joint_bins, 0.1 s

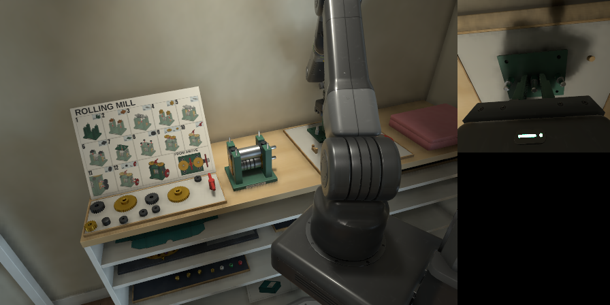R joints 51 60 72 0 48 -21, 378 -496 35, 0 0 -100, -49 -87 0, 24. Torso joints 478. Camera -110 457 629, 63 -55 -55, -70 -71 -9

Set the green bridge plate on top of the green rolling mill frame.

128 128 128 128 128 128 0 128
